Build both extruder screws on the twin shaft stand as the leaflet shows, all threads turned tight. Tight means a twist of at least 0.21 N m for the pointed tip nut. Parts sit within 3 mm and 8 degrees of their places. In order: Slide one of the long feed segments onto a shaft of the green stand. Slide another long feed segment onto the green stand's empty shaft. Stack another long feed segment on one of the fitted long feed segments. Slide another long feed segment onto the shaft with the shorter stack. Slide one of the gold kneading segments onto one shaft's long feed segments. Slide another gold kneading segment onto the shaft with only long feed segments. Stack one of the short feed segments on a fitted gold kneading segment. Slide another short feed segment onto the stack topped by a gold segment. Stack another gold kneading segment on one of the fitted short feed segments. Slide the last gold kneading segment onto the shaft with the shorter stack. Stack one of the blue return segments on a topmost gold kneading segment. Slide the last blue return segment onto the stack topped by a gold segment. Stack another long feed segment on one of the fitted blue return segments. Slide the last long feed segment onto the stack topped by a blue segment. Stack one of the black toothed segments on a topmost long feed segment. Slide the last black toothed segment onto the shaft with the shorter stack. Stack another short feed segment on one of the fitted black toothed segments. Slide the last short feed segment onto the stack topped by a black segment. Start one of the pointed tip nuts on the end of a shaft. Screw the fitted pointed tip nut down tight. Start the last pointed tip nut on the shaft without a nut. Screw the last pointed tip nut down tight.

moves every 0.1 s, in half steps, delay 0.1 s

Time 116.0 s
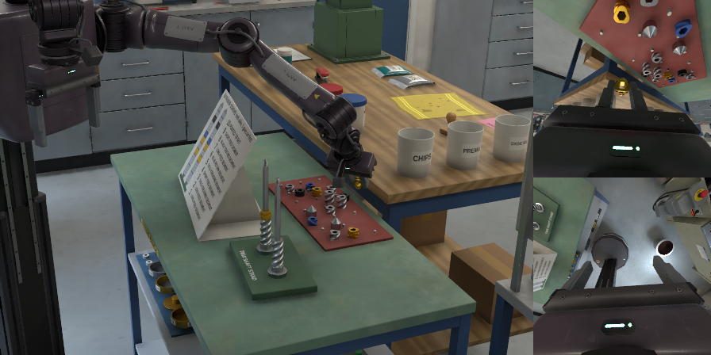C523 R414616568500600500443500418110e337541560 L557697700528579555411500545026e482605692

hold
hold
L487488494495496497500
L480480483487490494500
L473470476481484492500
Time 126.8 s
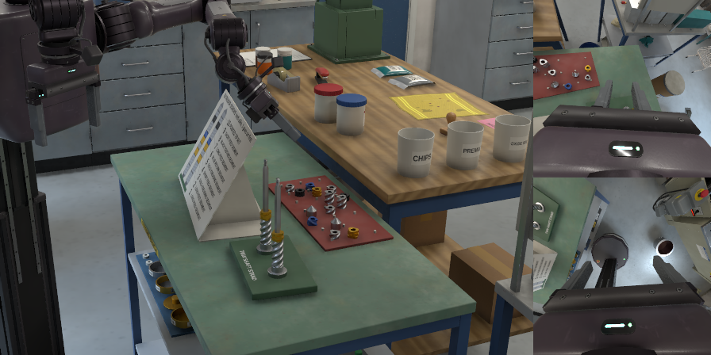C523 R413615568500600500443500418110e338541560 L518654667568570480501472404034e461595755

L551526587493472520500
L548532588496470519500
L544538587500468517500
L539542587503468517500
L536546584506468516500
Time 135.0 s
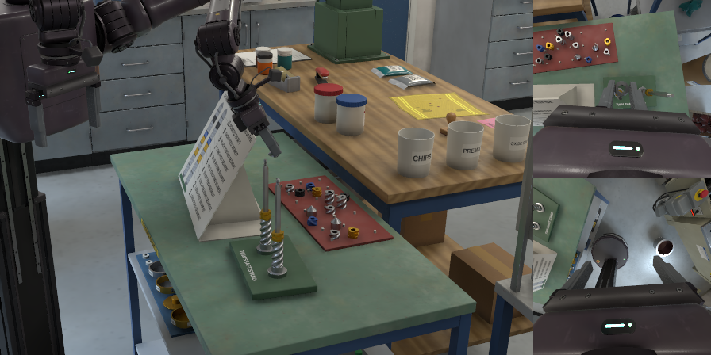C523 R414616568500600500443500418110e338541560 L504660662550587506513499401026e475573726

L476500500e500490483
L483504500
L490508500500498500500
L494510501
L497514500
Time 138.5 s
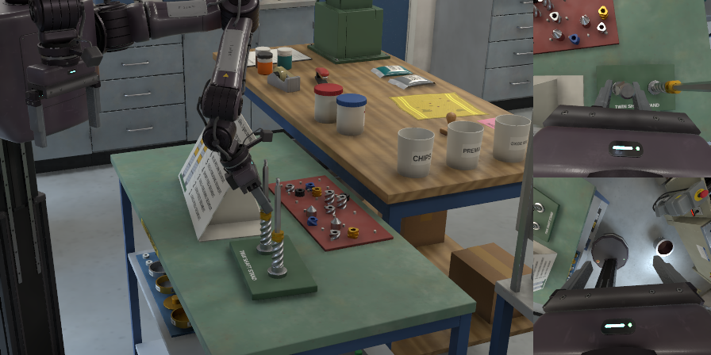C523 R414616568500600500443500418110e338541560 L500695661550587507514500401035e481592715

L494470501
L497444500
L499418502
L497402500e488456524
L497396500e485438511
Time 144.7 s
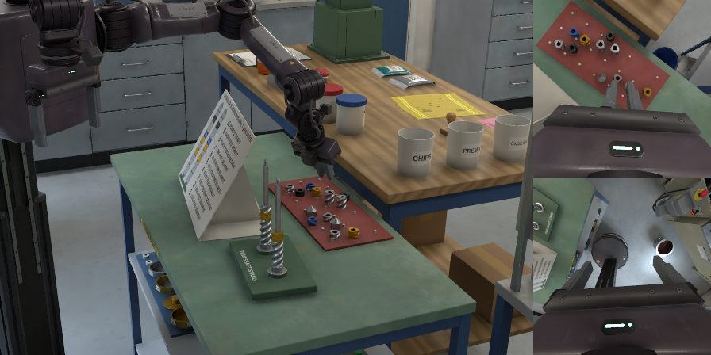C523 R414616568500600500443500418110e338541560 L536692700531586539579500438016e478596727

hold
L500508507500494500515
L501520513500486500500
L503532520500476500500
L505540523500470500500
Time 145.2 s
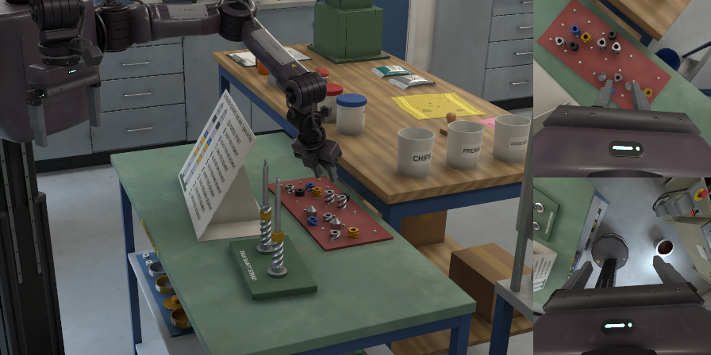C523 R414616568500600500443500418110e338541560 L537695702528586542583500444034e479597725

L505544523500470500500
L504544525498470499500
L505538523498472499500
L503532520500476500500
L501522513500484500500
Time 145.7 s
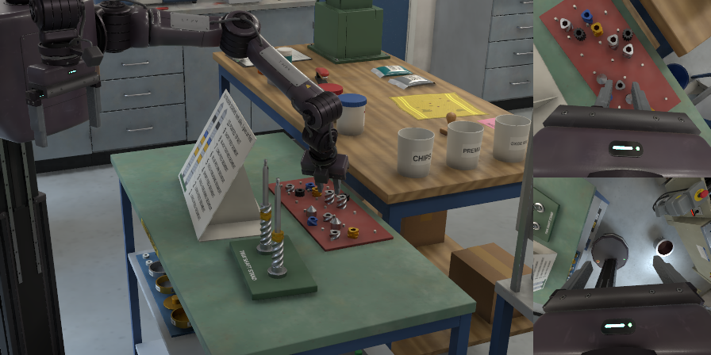C523 R414616568500600500443500418110e337541560 L539707709515587547595500469034e481605716

L499514509500488500500
L498506506
hold
hold
hold
L497512500
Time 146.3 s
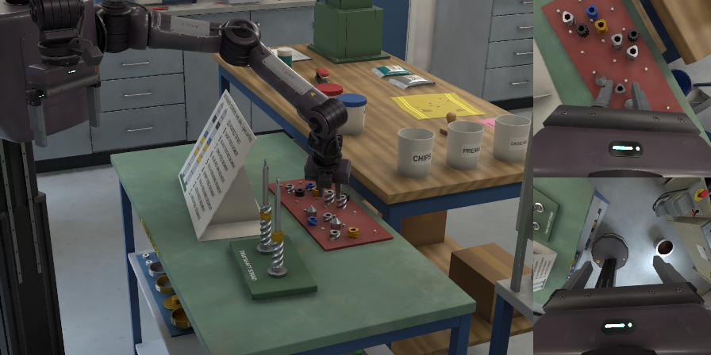C523 R414616568500600500443500418110e337541560 L540710710511587548597500476034e481609712

L496528499
L496536499
L497536500
L496536499
L496536499
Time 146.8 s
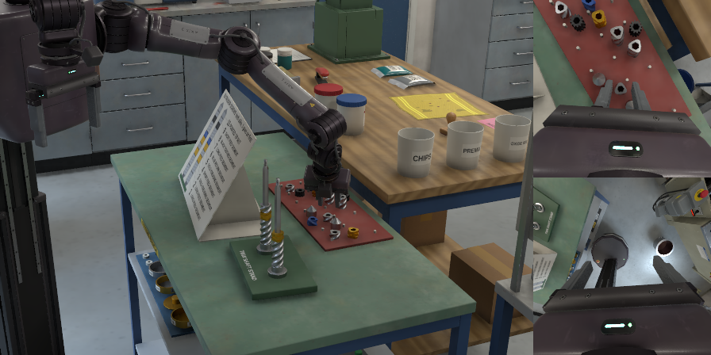C523 R414616568500600500443500418110e337541560 L540718711511587549597501476034e481614708

L496532499500500497500
L494524501
L496512499
hold
hold
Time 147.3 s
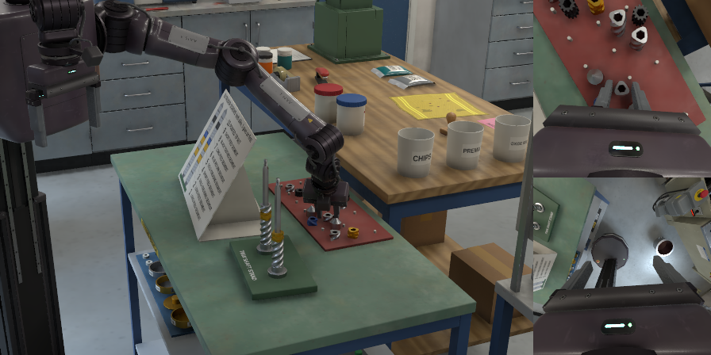C523 R414616568500600500443500418110e337541560 L539726710512587548597500476034e479620705

hold
hold
L496496502
L498496503
hold
hold
L496498499
hold
L496498499500500500485
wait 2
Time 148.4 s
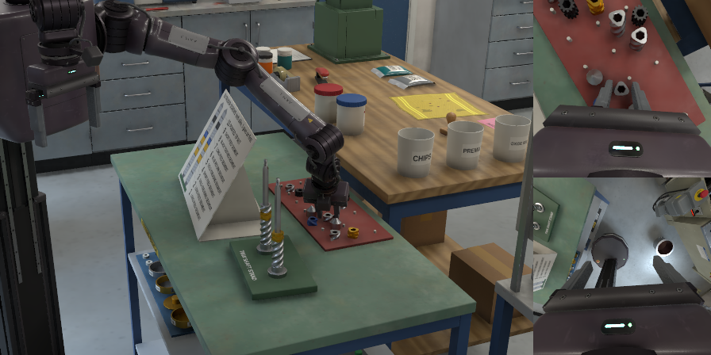C523 R414616568500600500443500418110e337541560 L539726711512587548597500476034e479620705

L496496502
hold
hold
L497484500
L497462500
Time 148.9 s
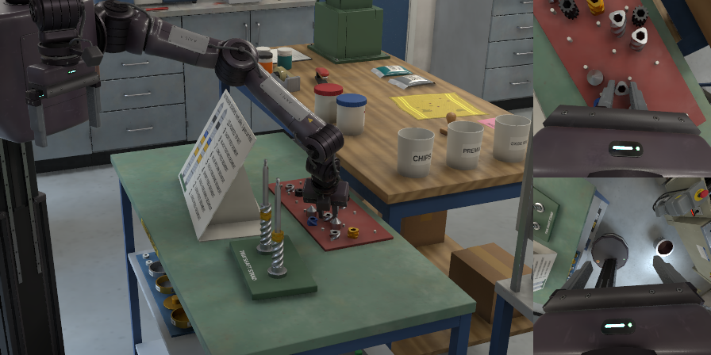C523 R414616568500600500443500418110e337541560 L539726711512587548597500476026e479619705

L497438498500500500490
L496422495500502500500e509452526
L494422484500506500500e507452522
L490432469500510500500e504458512
L486434451502516501500
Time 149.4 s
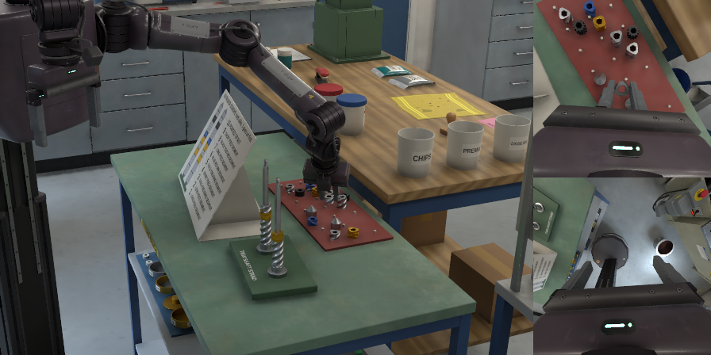C523 R414616568500600500443500418110e337541560 L539710709513587548597499474026e481608713

L481430433502522501500
L477428425500524500500e505454489
L474428423500524500500e504442473
L472430422500524500500e503444468
L471432420500524500500e501454467
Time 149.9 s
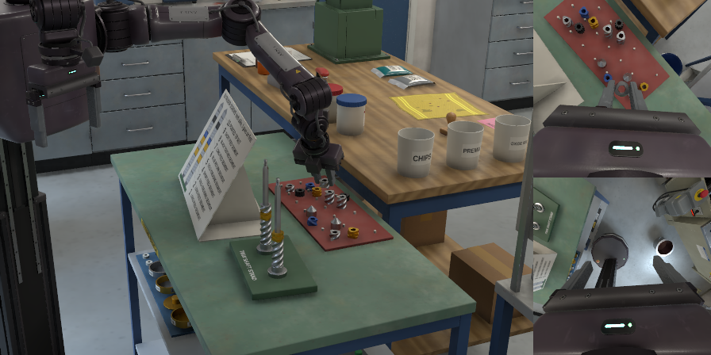C523 R414616568500600500443500418110e337541560 L534691691523587544589500455026e482595713

L466436420500524500500e500454458
L464440416500524500500e496450453
L462444415502524501500e494452447
L461446413502524501500e490452441
L458450414500524500500e486454444
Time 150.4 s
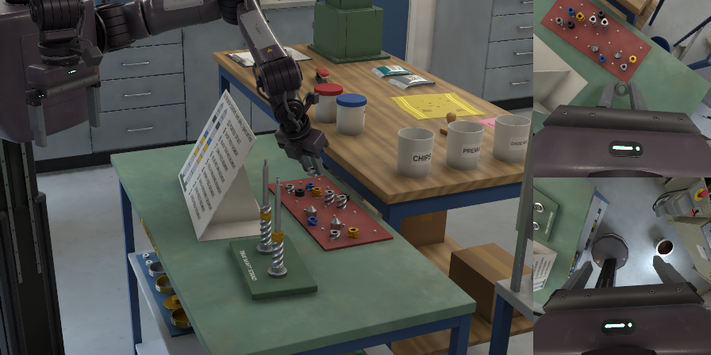C523 R414616568500600500443500418110e337541560 L526674668532587538576500435026e481581703

L456452413500524500500e481452440
L457456418500522500500e475448435
L460464428499520502500e469448439
L467474443499516502500e470458449
L476480458500512500500e478472462
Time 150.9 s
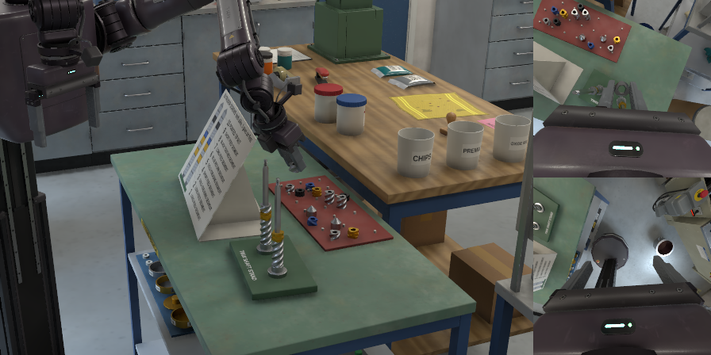C523 R413616568500600500443500418110e337541560 L515662646540587531561500421026e475567688

L485488477500508500500e489488478
hold
hold
hold
hold
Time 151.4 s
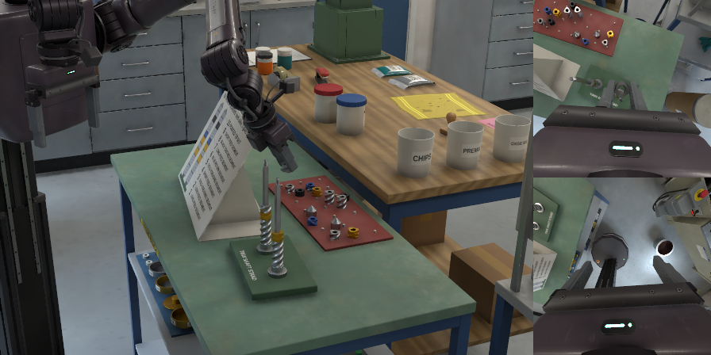C523 R413616568500600500443500418110e337541560 L511660639541587528556500417026e472563683

hold
hold
L499500502
hold
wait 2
L490498497
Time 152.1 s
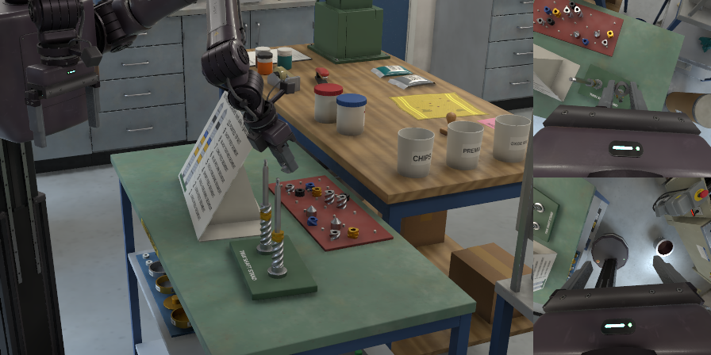C523 R413616568500600500443500418110e337541560 L511660639541587528556500417026e472563683

L481498492
L478500489e492498480
L479502488500498500500e489494478
L484502491e491496479
L491504496e492496484
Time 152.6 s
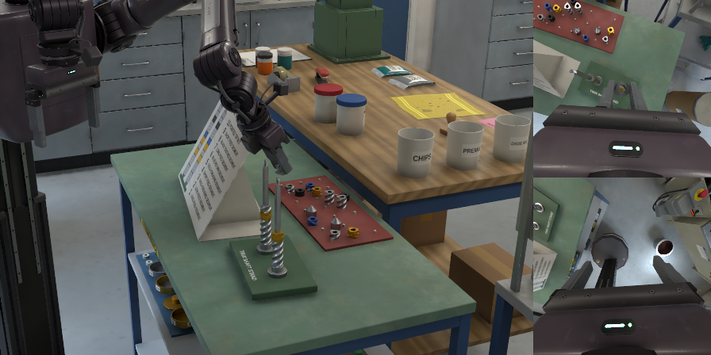C523 R413616568500600500443500418110e337541560 L507661637541587528556500417026e470562680

L494508501
L496512502
L499516502
L499518502
L499520502
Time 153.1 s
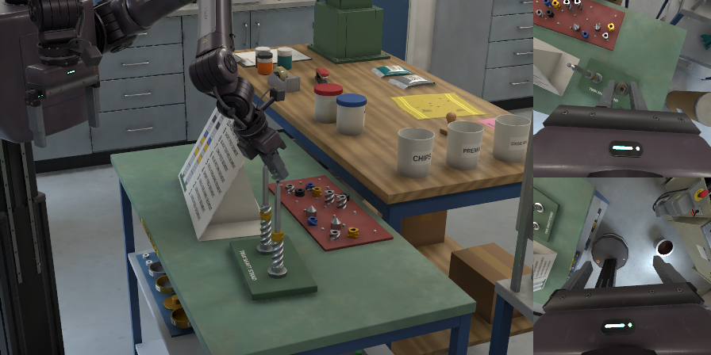C523 R413616568500600500443500418110e337541560 L506663636541587528556500417026e470562677

L499524502
L499524502
L498528503
L498538503
L499550502
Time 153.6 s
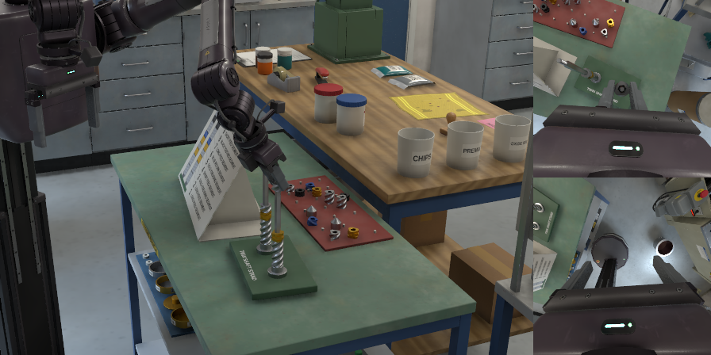C523 R413616568500600500443500418110e337541560 L506670636541587528556500417026e471566675

L499564502
L499572502
L499566502e514558490
L498554503e516558499
L498540503e510542503
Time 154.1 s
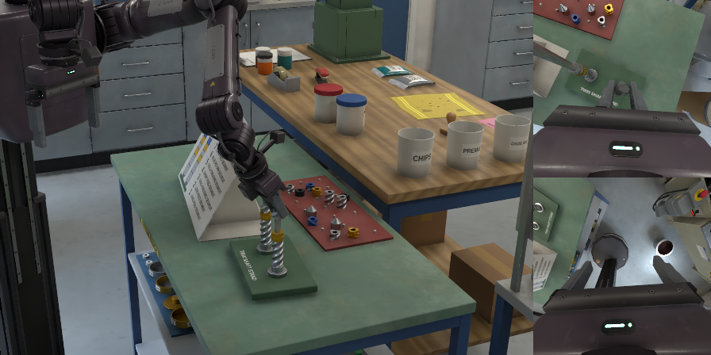C523 R413616567500600500443500418110e337541560 L506688636541587529556501417026e474579671

L498528503498500499500e507534500
L499516502e504524498
L499508502e501514496
L499504502e497504493
hold
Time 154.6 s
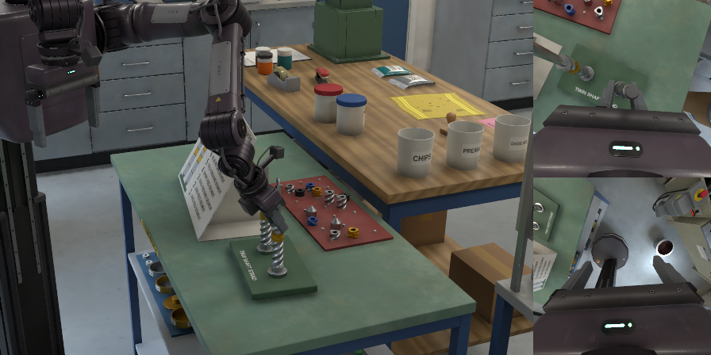C523 R413616568500600500443500418110e337541560 L506695636541587528556500417026e476586672

hold
hold
L498500503500500500510
L498500503500500500508
hold
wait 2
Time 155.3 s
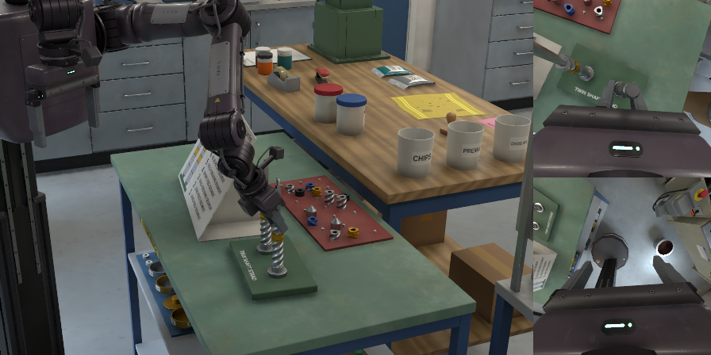C523 R413616568500600500443500418110e337541560 L506695636542587528556500417027e476586671

L500498503
L500484503
L499460502
L499432502
L498408503
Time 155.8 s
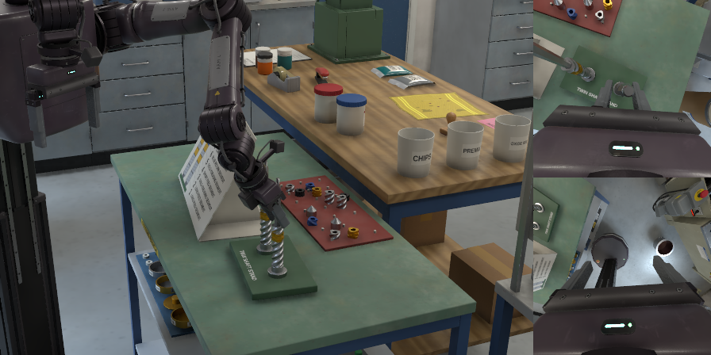C523 R413616568500600500443500418110e337541560 L506690636542587528556500417034e476584673

L498394503e489438522
L499392502e476424513
L500400503e470424508
L502412504e469434505
L511438512e480458511
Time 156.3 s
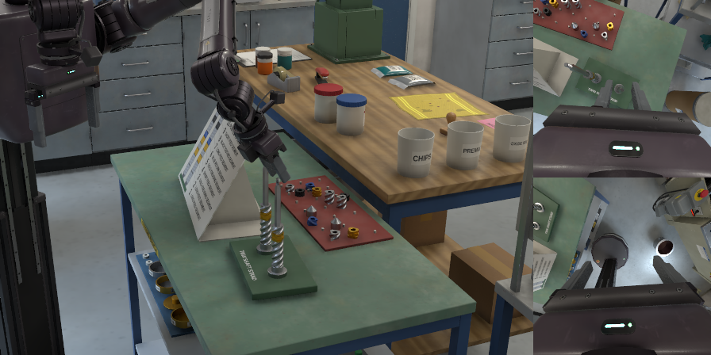C523 R413616568500600500443500418110e337541560 L507662636542587528556499417034e471565679

L527468524e496482517
L546494540
L564514555500502500500
L571532565
L568546570e529540542
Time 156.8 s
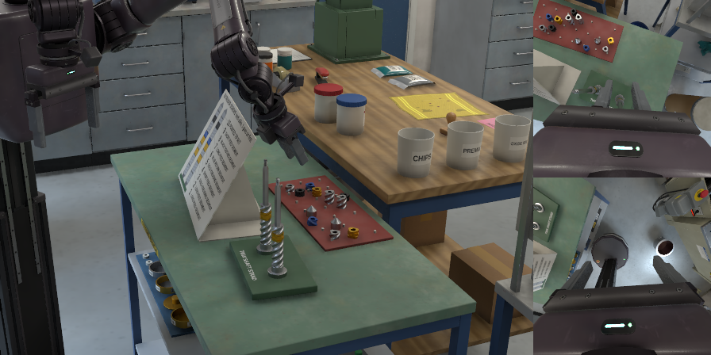C523 R413616567500600500443500418110e337541560 L518659646541587528556500417034e471560686

L562558568e534558549
L555566564500502500500e536574553
L549572562e532580552
L545576561e525584547
L544580558e518586544
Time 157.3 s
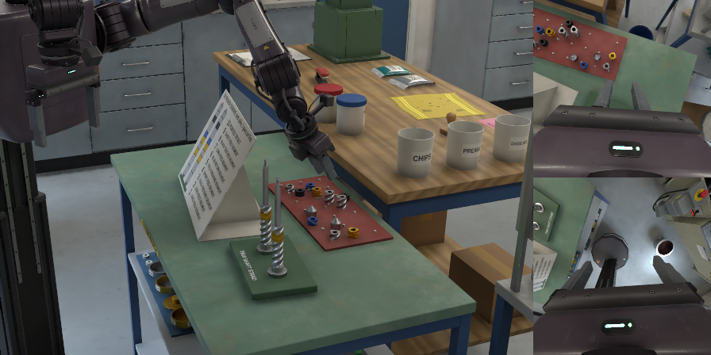C523 R414616568500600500443500418110e337541560 L535677663541587528555501416034e480575700

L543580557500502497500e510582541
L542580559e507576532
L540580558e502568521
L541574553498502499500
L538564547e498548499
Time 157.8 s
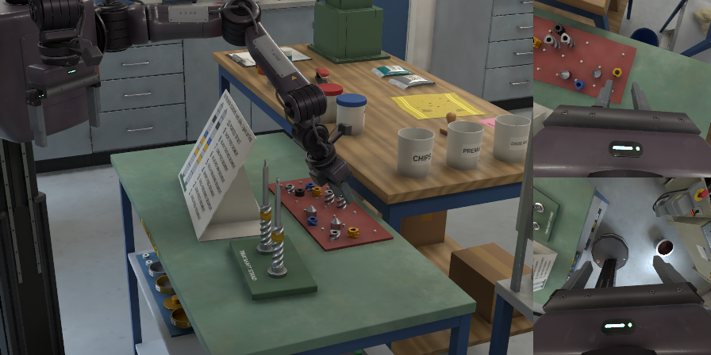C523 R414616568500600500443500418110e337541560 L547700680542587528554500416034e482596711

L531546536e497542500
L520534527
L512518514
L505504503
L498496499
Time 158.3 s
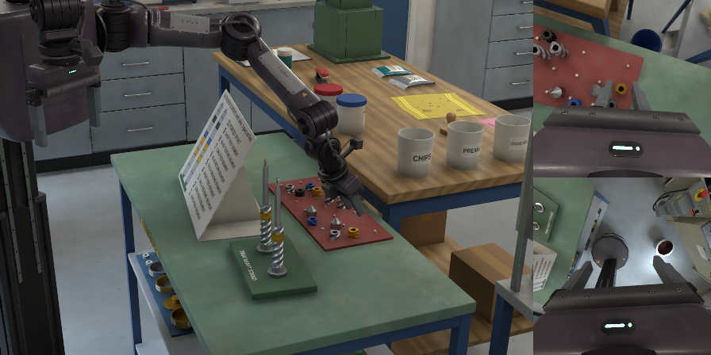C523 R414616568500600500443500418110e337541560 L555710687542587527554500416034e482605712

hold
hold
hold
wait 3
L497512498
L497528498
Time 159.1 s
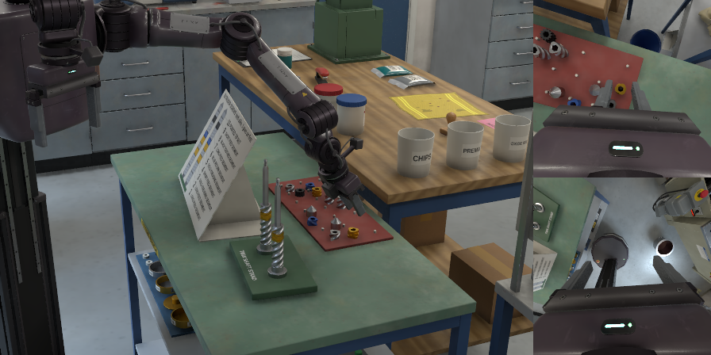C523 R414616568500600500443500418110e337541560 L555710687542587526554500416034e482605712

L496536499
L497536500
L497536500
L496536499
L496532499
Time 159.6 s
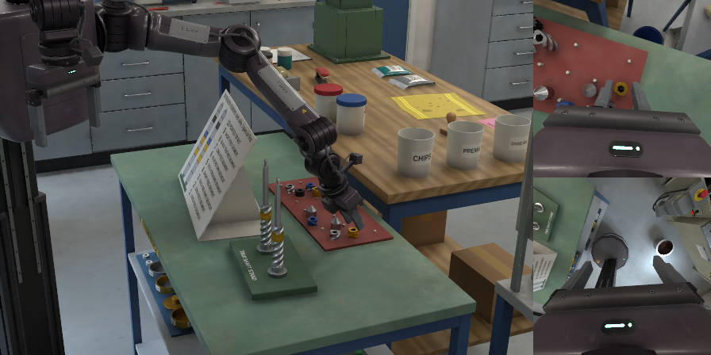C523 R414616568500600500443500418110e337541560 L555721687542587527554500416034e481612707

L496524499
L497512500
hold
hold
L496476502
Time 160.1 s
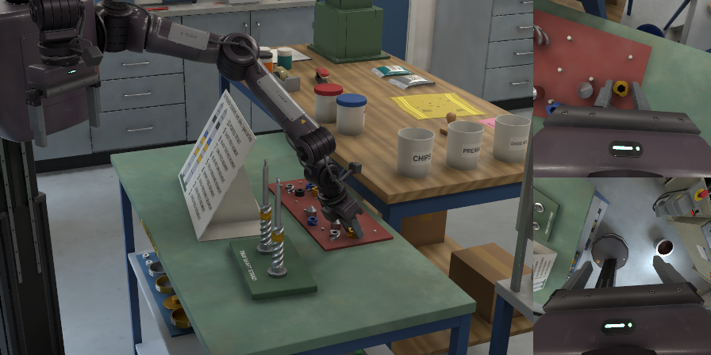C523 R414616568500600500443500418110e337541560 L554725687542587526554500416034e480616705

L496454502
L499442502
L496442502
L497448500
L497462500
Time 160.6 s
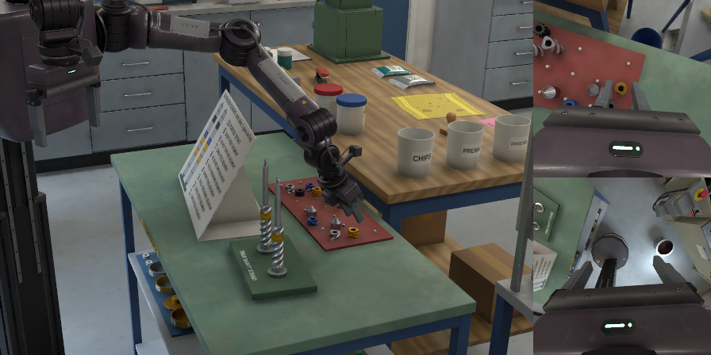C523 R414616568500600500443500418110e337541560 L554713687543587526554499416034e481609711

L497480500
hold
hold
L497512500e503504478
L497528500e502514472
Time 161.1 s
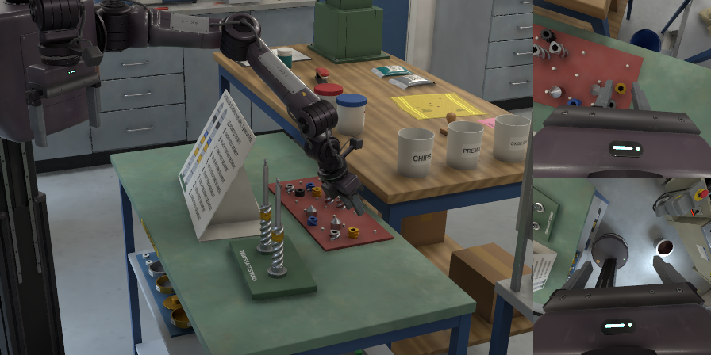C523 R414616568500600500443500418110e337541560 L554710687542587526554499416034e481606713

L498534499e499526477
L496538499
L497538500
L497536500
L497530500
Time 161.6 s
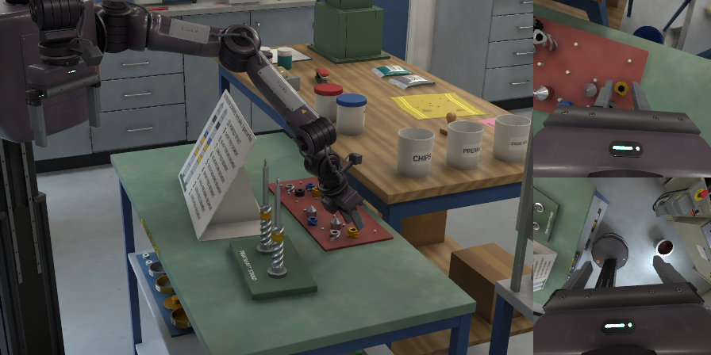C523 R414616568500600500443500418110e337541560 L554721687542587527554500416034e481612707

L497524500500502500500
L497512500
hold
hold
L497476500
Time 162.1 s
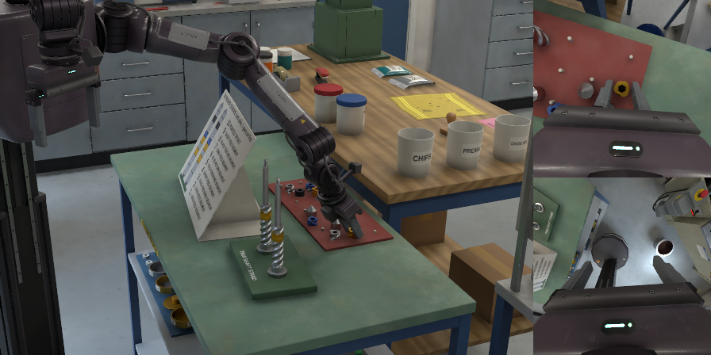C523 R414616568500600500443500418110e337541560 L554726687542587526553500415034e481616705

L497454500
L497442500
L497440500
L497448500
L499462502
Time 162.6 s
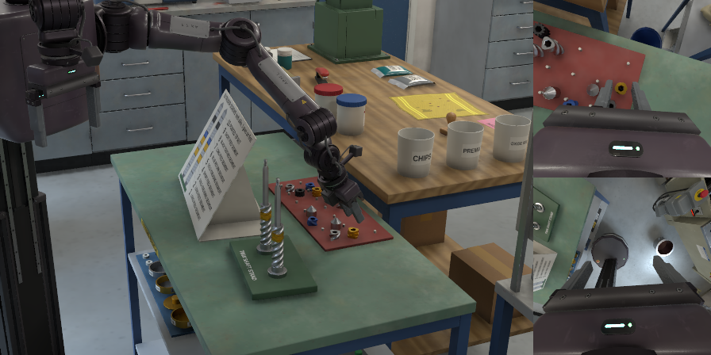C523 R414616568500600500443500418110e337541560 L554713687543587526553499415034e481608711

L497480500
L497492500
hold
hold
L497512500
L497528500
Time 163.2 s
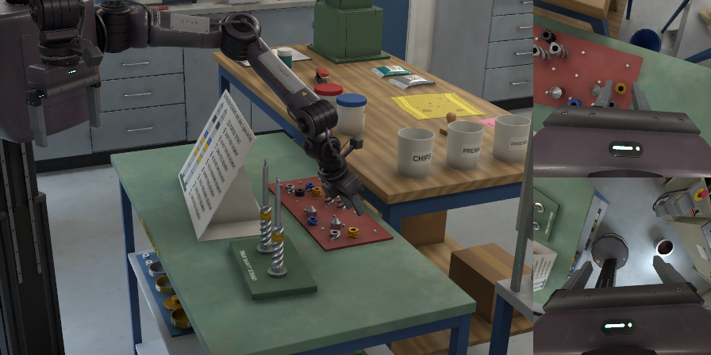C523 R414616568500600500443500418110e337541560 L554710687542587526553500415034e482606713

L497536500
L498538499
L497538500
L496536499
L496530499
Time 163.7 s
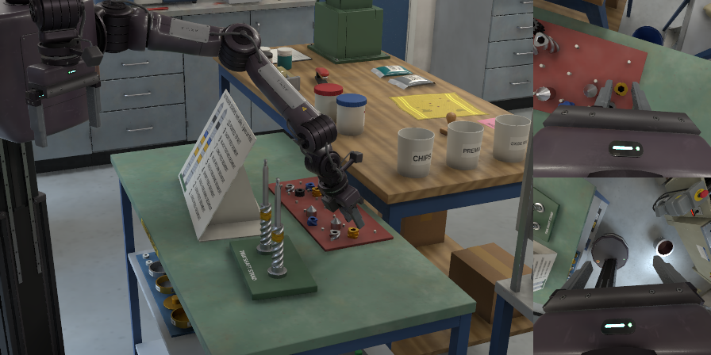C523 R414616568500600500443500418110e337541560 L555720687542587526553500415034e481612708

L497524500
L497512500
hold
hold
hold
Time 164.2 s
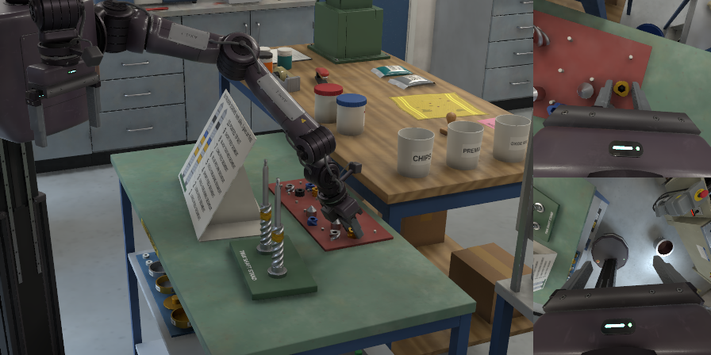C523 R414616568500600500443500418110e337541560 L554725687542587526553500415034e480616705

L497496500500498500485
hold
L497498500
hold
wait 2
L497486500e503490492
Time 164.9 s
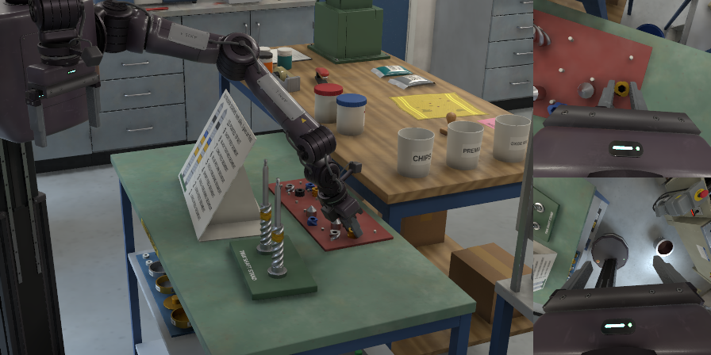C523 R414616568500600500443500418110e337541560 L554725687542587526554500416026e480616705

L497466500500500500490
L498442499
L496426499500502500500
L488424496
L480432491500504500500
